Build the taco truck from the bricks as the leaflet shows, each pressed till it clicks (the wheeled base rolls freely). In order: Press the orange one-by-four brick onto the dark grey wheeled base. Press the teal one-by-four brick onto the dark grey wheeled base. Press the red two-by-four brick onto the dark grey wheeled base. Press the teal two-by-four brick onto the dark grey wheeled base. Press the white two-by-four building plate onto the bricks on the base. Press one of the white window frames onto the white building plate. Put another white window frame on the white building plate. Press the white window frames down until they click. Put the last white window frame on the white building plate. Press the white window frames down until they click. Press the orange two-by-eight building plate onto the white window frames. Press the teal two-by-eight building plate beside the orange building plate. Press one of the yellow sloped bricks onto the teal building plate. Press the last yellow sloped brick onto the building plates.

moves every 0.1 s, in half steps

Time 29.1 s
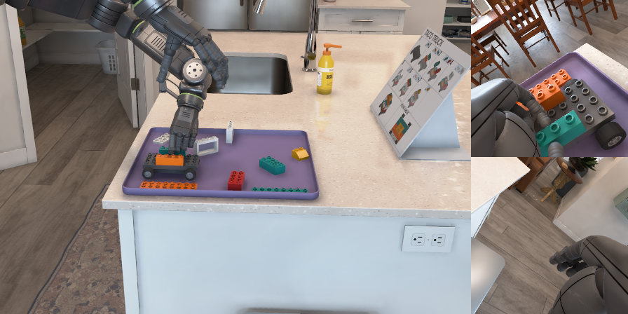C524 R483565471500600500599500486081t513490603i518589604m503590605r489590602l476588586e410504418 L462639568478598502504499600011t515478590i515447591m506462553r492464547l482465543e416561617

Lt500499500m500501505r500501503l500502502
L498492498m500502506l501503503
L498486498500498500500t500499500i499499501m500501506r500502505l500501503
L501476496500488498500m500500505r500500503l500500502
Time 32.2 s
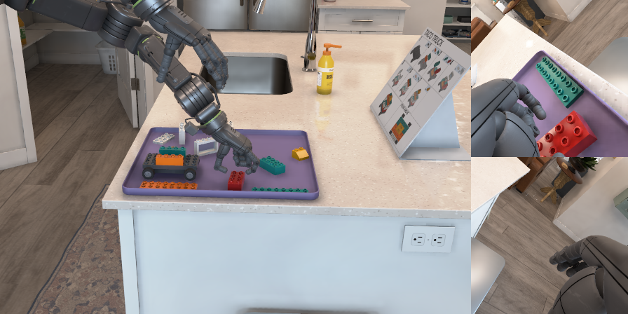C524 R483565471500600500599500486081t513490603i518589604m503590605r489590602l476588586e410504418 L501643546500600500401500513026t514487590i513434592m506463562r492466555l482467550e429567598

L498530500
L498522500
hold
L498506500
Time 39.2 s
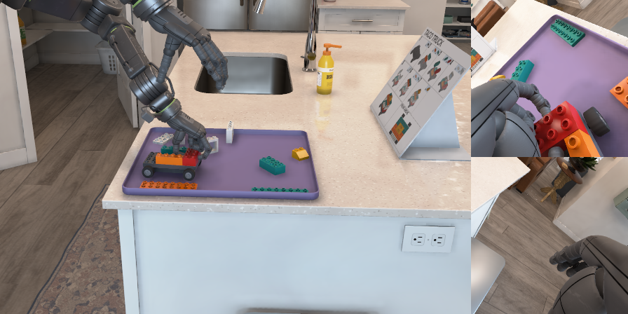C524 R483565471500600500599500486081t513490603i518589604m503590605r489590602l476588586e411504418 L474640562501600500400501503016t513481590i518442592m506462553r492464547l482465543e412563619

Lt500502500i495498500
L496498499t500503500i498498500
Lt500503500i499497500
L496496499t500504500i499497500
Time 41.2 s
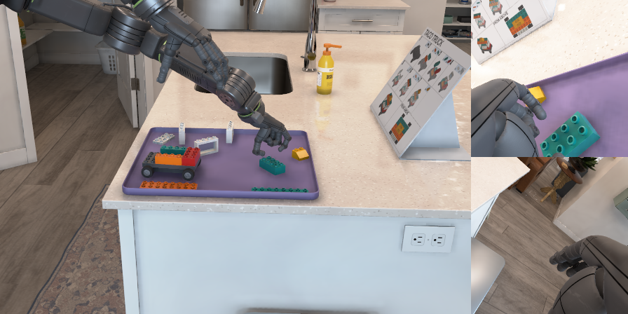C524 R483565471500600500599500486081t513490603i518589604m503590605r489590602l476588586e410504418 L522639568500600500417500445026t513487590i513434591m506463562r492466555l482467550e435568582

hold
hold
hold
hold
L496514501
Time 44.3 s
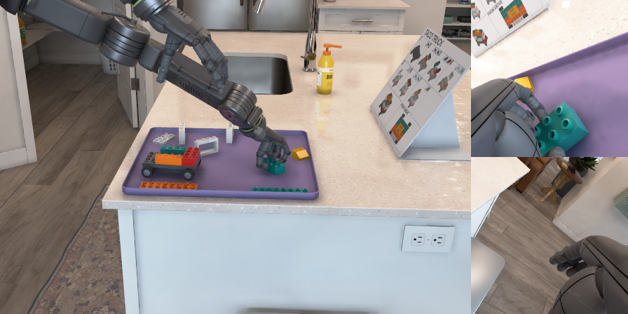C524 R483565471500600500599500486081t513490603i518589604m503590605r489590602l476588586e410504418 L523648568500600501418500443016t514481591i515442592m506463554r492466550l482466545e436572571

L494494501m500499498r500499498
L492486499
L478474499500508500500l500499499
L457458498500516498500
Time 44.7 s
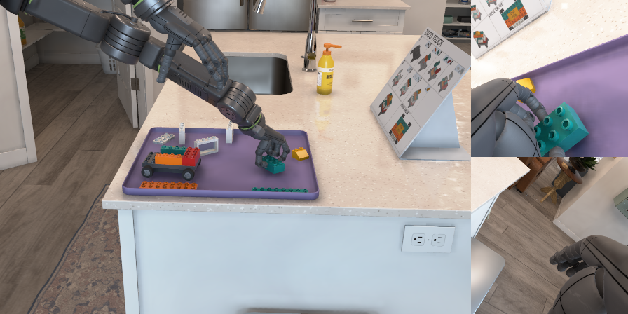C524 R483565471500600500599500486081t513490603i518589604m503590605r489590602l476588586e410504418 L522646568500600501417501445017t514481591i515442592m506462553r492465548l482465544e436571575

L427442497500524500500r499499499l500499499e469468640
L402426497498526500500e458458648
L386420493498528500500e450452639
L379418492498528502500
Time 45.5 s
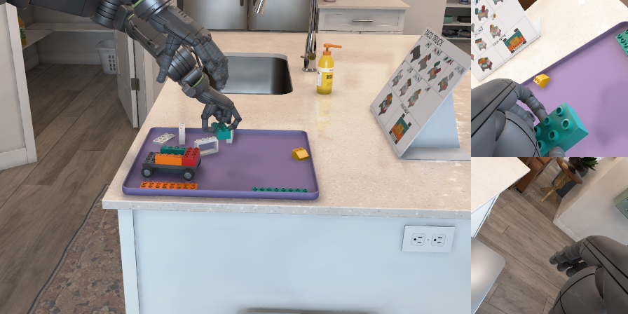C524 R483565471500600500599500486081t513490603i518589604m503590605r489590602l476588586e410504418 L492624566502600501405502468017t514481591i515442592m506462553r491465547l482465543e420559614

L367440490498528502500
L363450489498528502500e436460560
L361470489500530502500
L361492489500530502500
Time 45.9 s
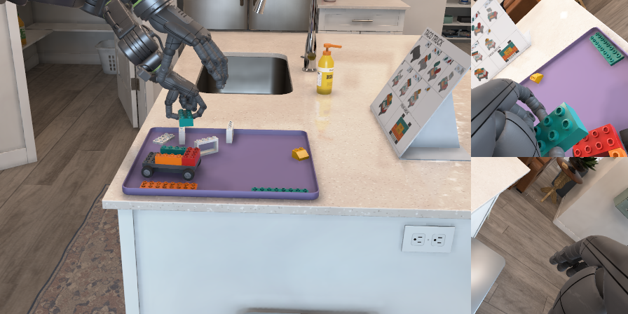C524 R483565471500600500599500486081t513490603i518589604m503590605r489590602l476588586e410504418 L468616565502600500401502485017t514481591i515442592m506462553r491465547l482465543e409553624

L371528489501530504500
L387560491501528504500
L416586493498524502500
L443596495498518502500
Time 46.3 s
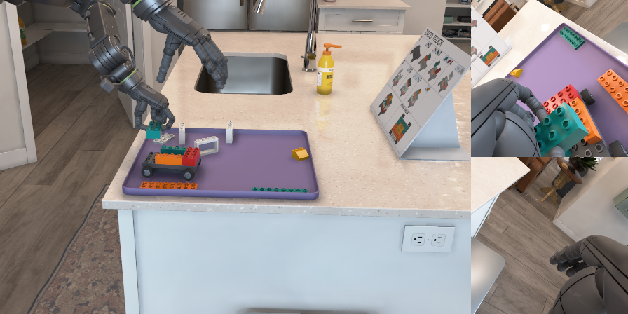C524 R482565471500600500599500486081t513490603i518589604m503590605r489590602l476588586e410504418 L452625563501600500400501499017t514481591i515442592m506462553r491465547l482465543e401553629

L467590497498514502500
L482574499
L490548500
L494526499
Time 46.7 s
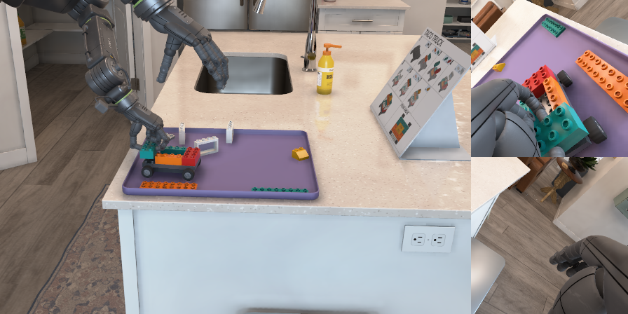C524 R483565471500600500599500486081t513490603i518589604m503590605r489590602l476588586e410504418 L449636563500600500400500504017t514481591i515442592m506462553r491465547l482465543e401558628

hold
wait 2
L498498498
L498498500502502498500
L503498506502508498500
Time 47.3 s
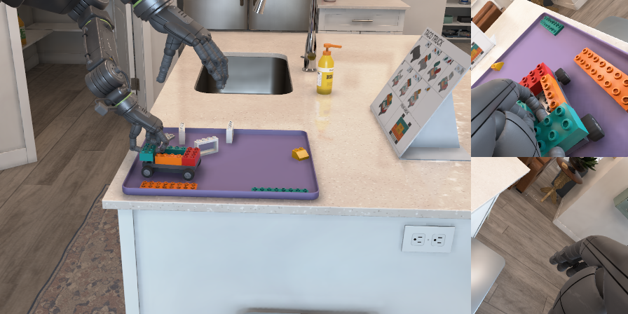C524 R483565471500600500599500486081t513490603i518589604m503590605r489590602l476588586e410504418 L449637563500600500400500504017t514481591i515442592m506462553r491465547l482465543e401559628

L508498511502514498500
L508500511502514500500
L503502506
L500504502
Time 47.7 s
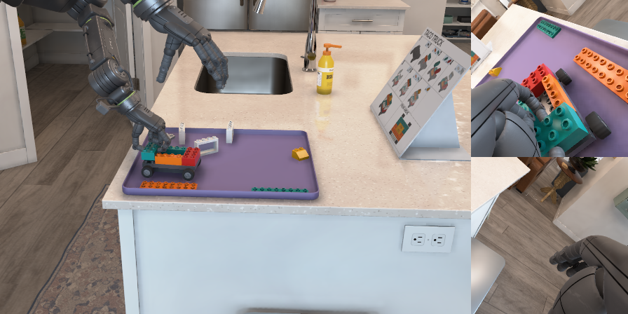C524 R483565471500600500599500486081t513490603i518589604m503590605r489590602l476588586e410504418 L450637565500600501401500511017t514481591i515442592m506462553r491465547l482465543e400557629

hold
L498504498
hold
L498504498
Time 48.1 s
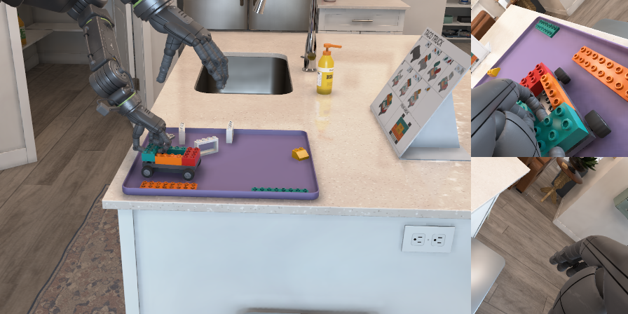C524 R483565471500600500599500486081t513490603i518589604m503590605r489590602l476588586e410504418 L450638565500600501401500511017t514481591i515442592m506462553r491465547l482465543e400558628

L498504498
hold
hold
L498506498t502488496i501513495r500499500
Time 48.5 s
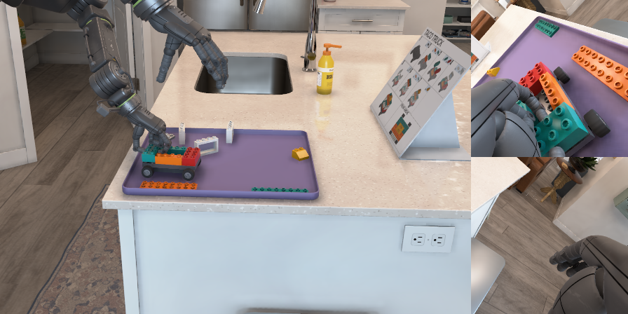C524 R483565471500600500599500486081t513490603i518589604m503590605r489590602l476588586e410504418 L450639565500600501401500511017t514481591i515442592m506462553r491465547l482465543e400558628

L498510498t503481492i503519490m500500501
L498514498t503477490i504522488
L496518501
L496522501e509506495
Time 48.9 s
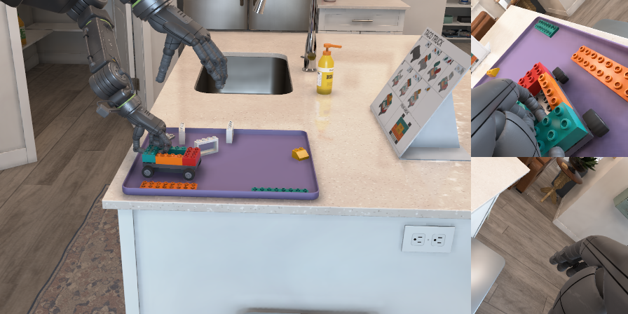C524 R482565471500600500599500486081t513490603i518589604m503590605r489590602l476588586e411504418 L450639565501600501401501512017t514481590i514441591m506462553r491464547l482465543e400558628

L496524501t503477490i505523488m500500499
L500524500
L498524500
hold
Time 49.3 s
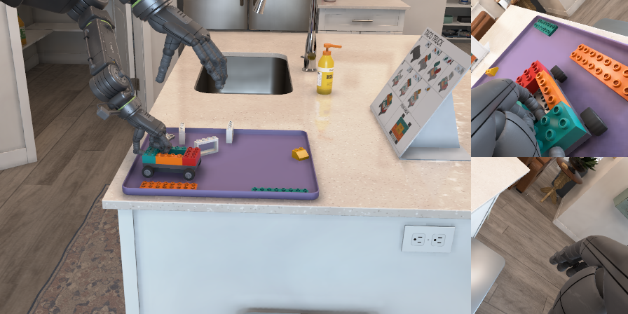C524 R482565471500600500599500486081t513490603i518589604m503590605r489590602l476588586e411504418 L451640565501600501401501512017t514481590i514442591m506461553r491464547l482465543e401558628

L496524501
hold
hold
L496518501
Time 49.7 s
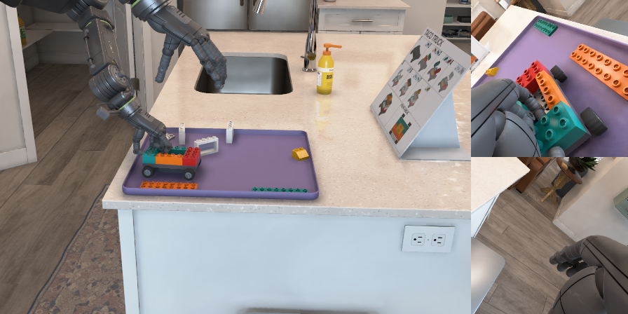C524 R482565471500600500599500486081t513490603i518589604m503590605r489590602l476588586e411504418 L451640565501600501401501512017t514481590i514442591m506461553r491464547l482465543e402558627

L496510501t502482493i504518491
L496504501t500494498i501507498
L496498501t500501500i499500500m500500501
L496496499t500502500i497498500m500500501
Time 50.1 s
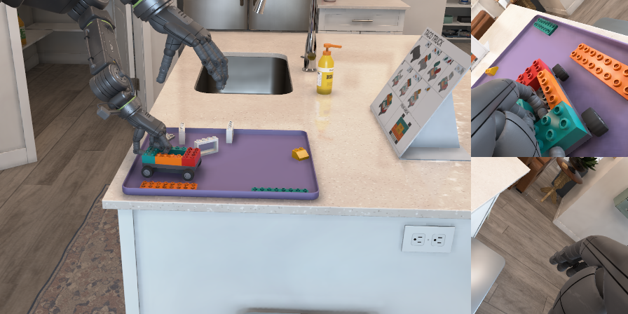C524 R483565471500600500599500486081t513490603i518589604m503590605r489590602l476588586e411504418 L451640565501600501401500511017t514481590i517442592m506461553r491464547l482465543e401558628

Lt500503500i499498500
Lt500503500i499498500
Lt499503500i498497500
L498488500t500501500i499497500m500501502r500500501l500500501
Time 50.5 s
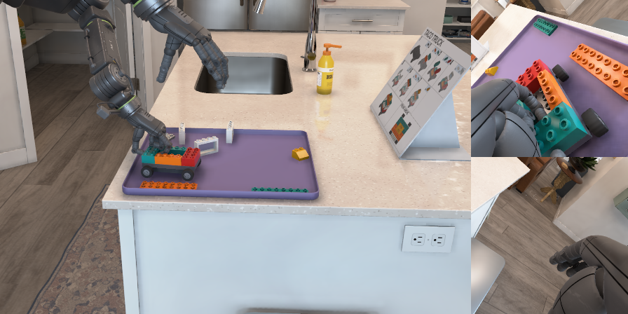C524 R483565471500600500599500486081t513490603i518589604m503590605r489590602l476588586e410504418 L450640565500600501401500511022t514485590i514439592m506461553r491464547l482465543e401558628

L498478502t500497500i500503500m500502509r500502508l501503507
L499470520500506500500t501495500i501505500
L498468543500512500500
L500480577500520500500t500496500i500504500l500500502
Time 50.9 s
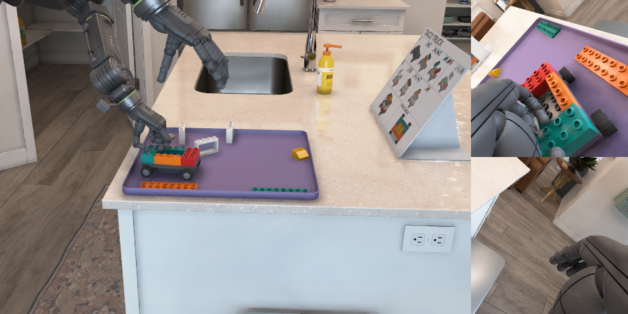C524 R483565471500600500599500486081t513490603i518589604m503590605r489590602l476588586e410504418 L450636568500600501401500514016t514482590i514442592m506463562r491466555l482468550e399555630

L500492603500522500500i500502500
L500506621500524500500t500498500
L501512627500522500500t500497500
L502518629500522500500t500498499i501505498m500500499l500500499
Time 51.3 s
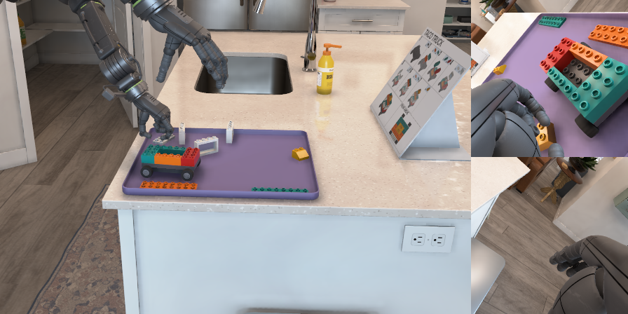C524 R482565471500600500599500486081t513490603i518589604m503590605r489590602l476588586e410504418 L451636585500600501403500526012t514478590i514444592m506463562r491466555l482467550e389546635

L501520625500522500500t500499500i500501500m499500500
L500520607500520500500t500498499i500503499
L499516589500518498500t500500501i499498501m500500501l501500500
L499514575500514498500
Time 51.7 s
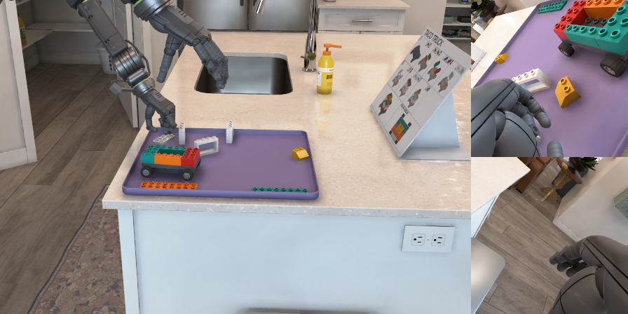C524 R483565471500600500599500486081t513490603i518589604m503590605r489590602l476588586e410504418 L451640603499600500407499537009t514476590i515446591m505463562r491466555l482467550e384542637

L499510561500512498500
L501508548500510498500i500499500
Re502502502 L502506538500510500500e504504499
L502504528500510500500
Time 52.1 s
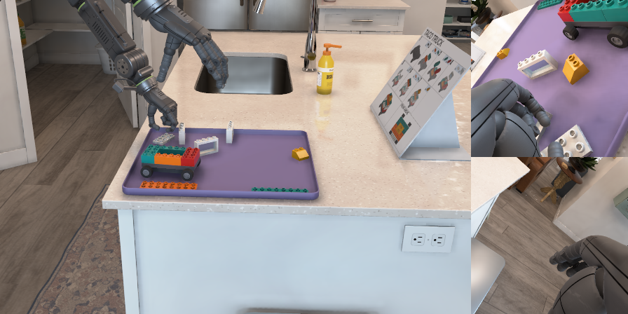C524 R483565471500600500599500485081t513490603i518589604m503590605r489590602l476588586e411503418 L451642612500600501409500542010t514477591i514444592m505463563r491466555l482467550e384541637

L501504518
hold
hold
L498498498
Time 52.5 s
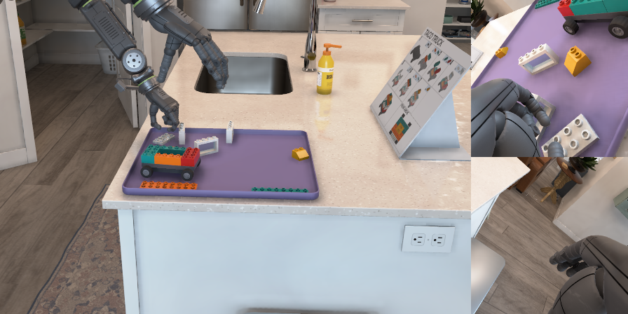C524 R483565471500600500599500486081t513490603i518589604m503590605r489590602l476588586e410504418 L452642614500600501411500545010t514477591i514444592m505463563r491466555l482467550e384542637

hold
hold
hold
hold
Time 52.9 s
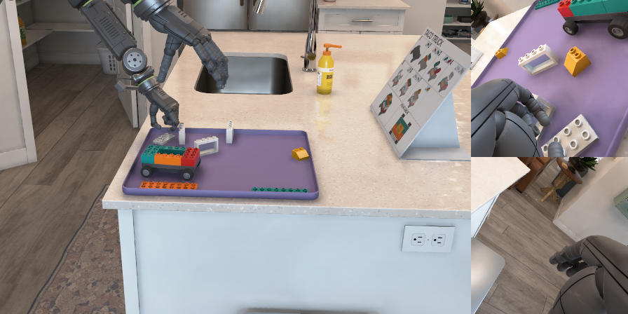C524 R483565471500600500599500486081t513490603i518589604m503590605r489590602l476588586e410504418 L452642614500600500411500545010t514477591i514444592m505463563r491466555l482467550e384542637

hold
L496516499
L496532499
L496536499
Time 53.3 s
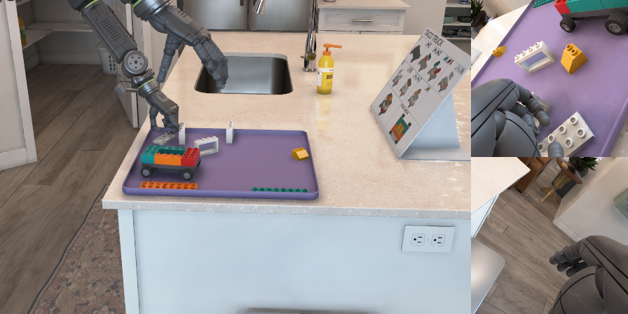C524 R483565471500600500599500486081t513490603i518589604m503590605r489590602l476588586e410504418 L451645614500600501411500545010t514477591i514444592m505463563r491466555l482467550e385543636

L496528499
L496520499
L496514501
L496512499t500501501
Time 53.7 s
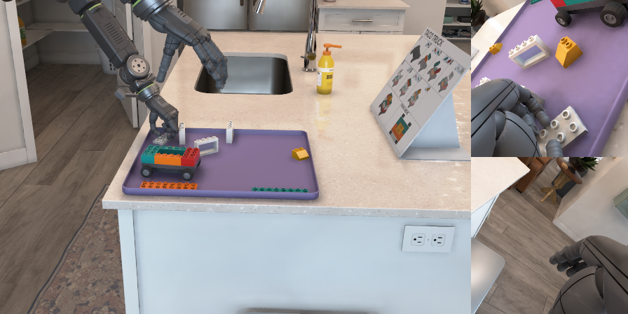C524 R482565471500600500599500486081t513490603i518589604m503590605r489590602l476588586e410504418 L451648614500600500411500545009t514475589i514444592m505463563r491466555l482467550e386546636

hold
Lt500503503
hold
Lt500504504
hold
Lt500504505
L499504496t500505505
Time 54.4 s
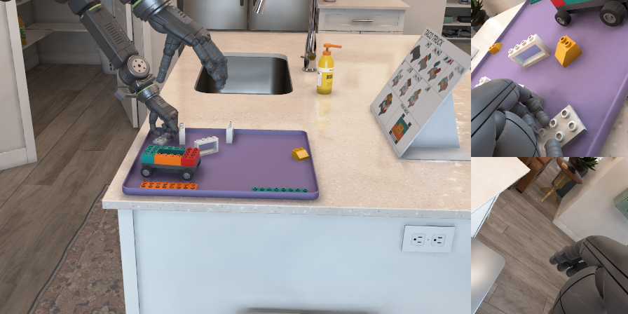C524 R482565471500600500599500486081t513490603i518589604m503590605r489590602l476588586e411504418 L451648614500600500411500545009t514475588i515444591m505463563r491466555l482467550e386546636

L499502496t500502505i500502501
Lt500498503i500505500
hold
L499504496i500501500
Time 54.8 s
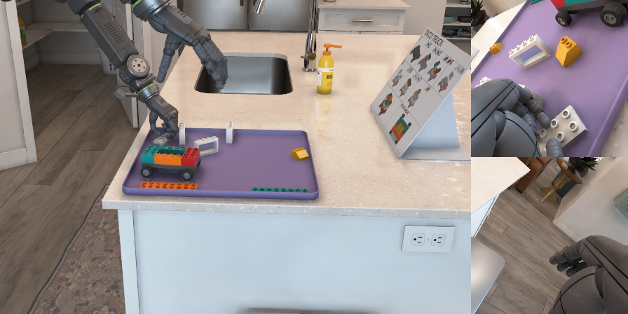C524 R482565471500600500599500486081t513490603i518589604m503590605r489590602l476588586e411504418 L451648614500600500411500545007t515474589i514446592m505463563r491466555l482467550e386546636

hold
Lt500499502
Lt500503502i501502499
Lt500501501i501505498m500500498r500500498l500500499
Lt500501501m500500497l500500498
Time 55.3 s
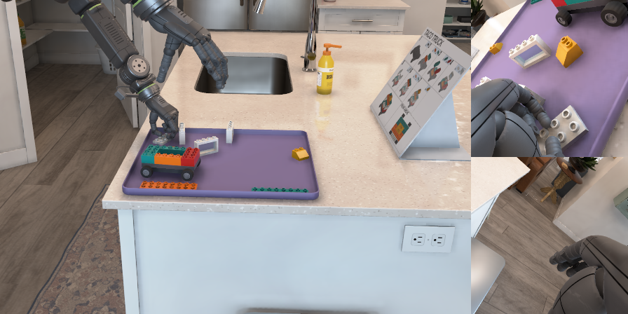C524 R483565471500600500599500486081t513490603i518589604m503590605r489590602l476588586e411504418 L451648614500600500411500545005t515473588i515447592m505463562r491466555l482467549e386546636

Lt500500501i501505498r500500497
Lt500499501m500500497l501500498
Lm500500497r500500498l501500498
Lr500500498
Lm500500497r500500498l500499498
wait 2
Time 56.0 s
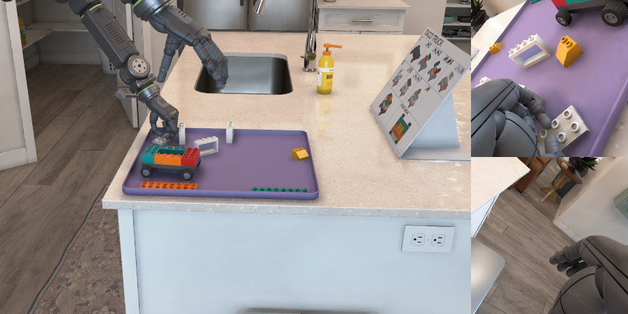C524 R483565471500600500599500486081t513490603i518589604m503590605r489590602l476588586e410504418 L451648614500600500411500545003t515471588i515448591m506463556r492466551l482467545e386546636

L497500496r500499499l500499499
L497498496t500501502i500503499
Lm500500501
L497496496l500500501
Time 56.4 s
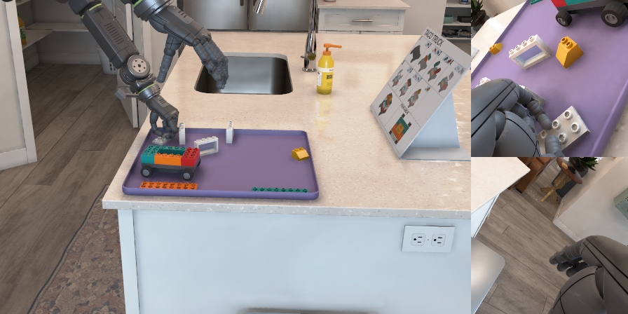C524 R483565471500600500599500486081t513490603i518589604m503590605r489590602l476588586e410504418 L451648614500600500411500545003t515472588i515449591m506463556r492465550l482466545e386546636

L495494497r500500501
L496492499t500500501m500500501
L498490498
L500484498500502498500i500502500m500500501
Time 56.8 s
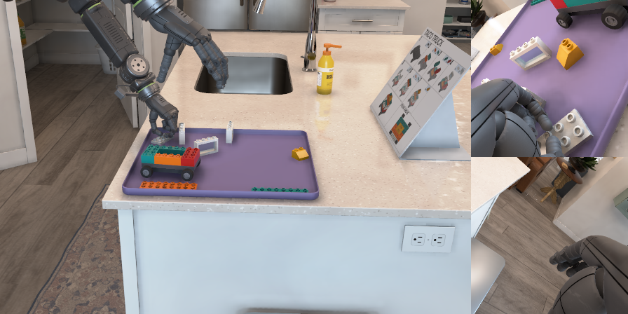C524 R483565471500600500599500486081t513490603i518589604m503590605r489590602l476588586e410504418 L451647614500600500411500545002t515472589i515451591m506463557r492465551l482466546e386545636

L498466490500510498500l501501501
L501448480500522500500t500499500i500501500
L504434457500536500500t499496501i500503501m500500505r500501505l500501504
L508428434500546500500i500504501
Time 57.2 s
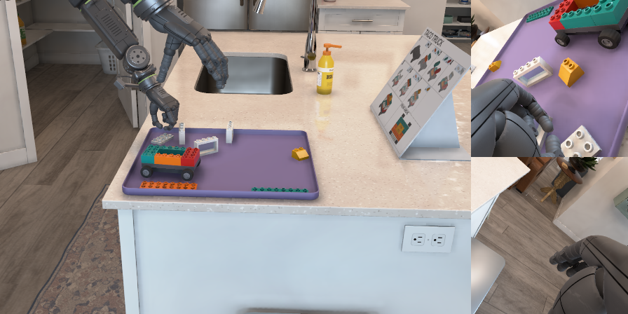C524 R483565471500600500599500486081t513490603i518589604m503590605r489590602l476588586e410504418 L452641611500600500415500553000t515471590i515452591m506463558r492465552l482467547e384542637

L512432409500554500500t500496501i501504501l500500503
L516438392500560500500t500496500i500504499
L517450388500558500500t500496500i500503499
L512468419500542500500t500496500
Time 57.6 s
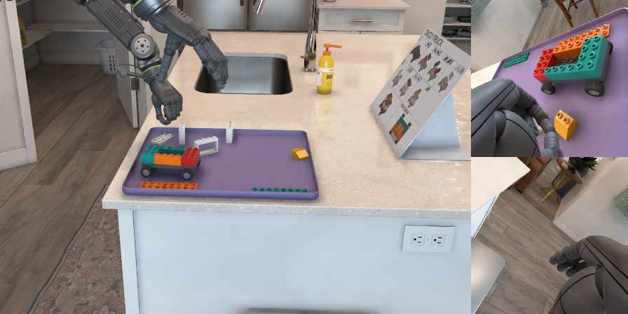C524 R483565471500600500599500486081t513490603i518589604m503590605r489590602l476588586e410504418 L455630594500600500438500579000t514466591i516456592m506463562r492466556l482467550e386542636

L505482455t500499499
Lt501499498i501503498m500500498r500500498l500500499
Li501504498l500500498
Lt501498499m500500497r500500497
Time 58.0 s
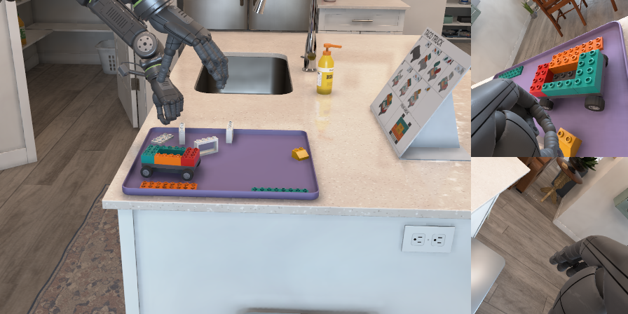C524 R483565471500600500599500486081t513490603i518589604m503590605r489590602l476588586e410504418 L455629591500600500443500582000t515466590i516457591m506463560r492466554l482467549e387543636

L498494498
L498472498t500501500i500499500m500500499r500500499
L495444497t500507501i499491500m500500502r500500501l501500501
L477426483t499512501i498486500m500500503r500500502
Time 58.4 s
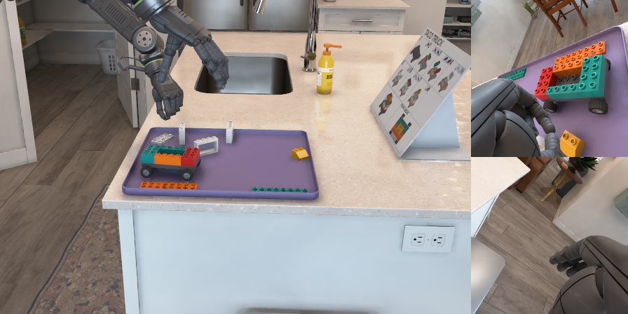C524 R483565471500600500599500486081t513490603i518589604m503590605r489590602l476588586e410504418 L455624591501600500443500582000t515470591i516453591m506463560r492466553l482467548e386542636

L452422467i498487500
L432424454t500507500r500500502l500500501
L423424447l500500501
L421424443
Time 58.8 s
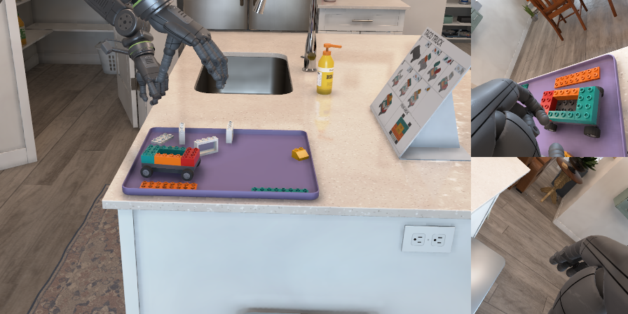C524 R482565471500600500599500486081t513490603i518589604m503590605r489590602l476588586e410504418 L445612584501600500443500582013t514478591i514442592m506463562r492466555l482467550e379534638

L420426441
L420426441
L423430443
L441448456
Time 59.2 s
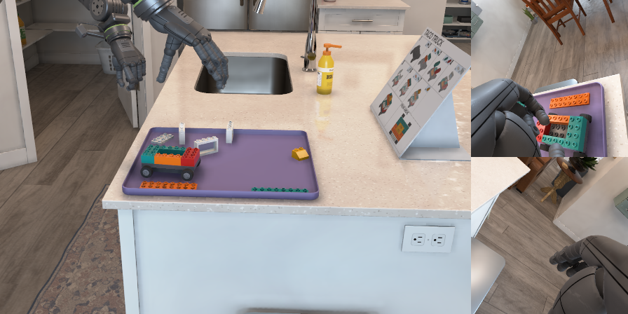C524 R483565471500600500599500486081t513490603i518589604m503590605r489590602l476588586e410504418 L434601576501600500443500582013t515479591i514442592m506463562r492466556l482467550e370526638

L464468473
L482486489
hold
hold
